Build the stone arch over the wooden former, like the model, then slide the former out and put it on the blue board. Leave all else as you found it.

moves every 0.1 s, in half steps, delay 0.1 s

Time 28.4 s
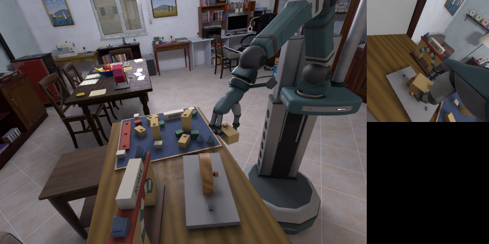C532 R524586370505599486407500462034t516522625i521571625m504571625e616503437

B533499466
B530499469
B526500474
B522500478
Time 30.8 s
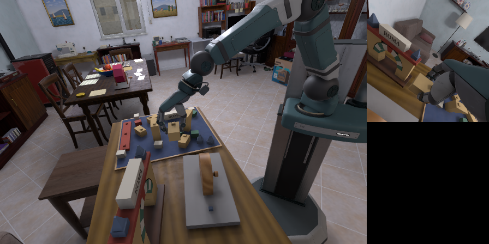C532 R479587380500599485400500497035t515522624i521571625m505572626e589503411

R505494504
hold
hold
R497502497
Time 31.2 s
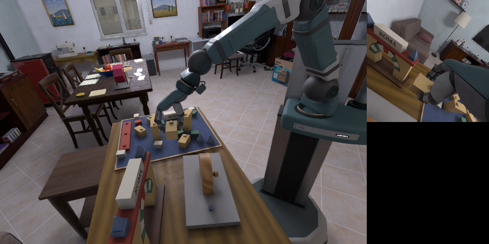C532 R480586381500599485400500497035t515522624i521571625m505572626e589503411

hold
R502498501
hold
hold
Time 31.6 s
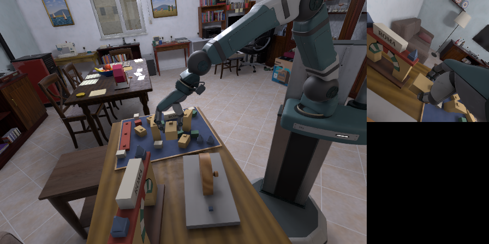C532 R479586381500599485400500497035t515522624i521571625m505572626e588503411

B501500501
B507500508
B515500518
B518500522
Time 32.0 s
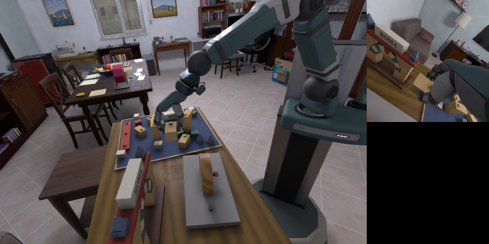C532 R479586375500599485400500495035t515522624i521571625m505572626e587503408

B511500515
hold
hold
hold
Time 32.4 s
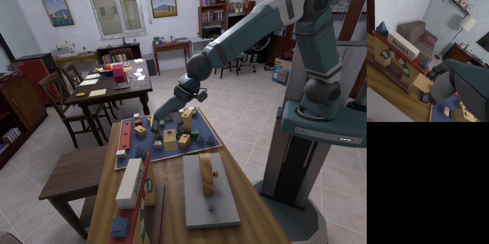C532 R479586369501599485400500492035t515522624i521571625m505572626e587503404

hold
hold
hold
R513502514 B500500500
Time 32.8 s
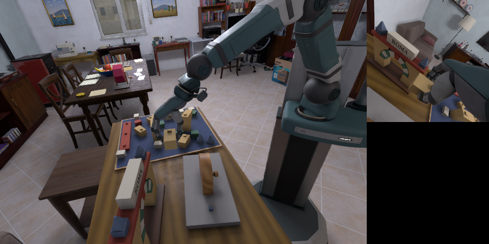C532 R479586369501599485400500493035t515522624i521571625m505572626e587503404

R528504527502502501500
R543506542502502501500
R552508551504502500500t503519495m500493498
R561512556504504500500
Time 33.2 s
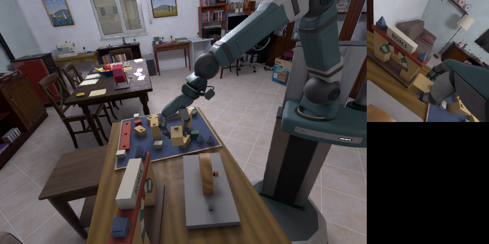C532 R487588377500599487400499494035t515522624i521571625m505572626e594499407

R566520559504504500500
R567536557504504500500
R559556549
R545574537503502499500
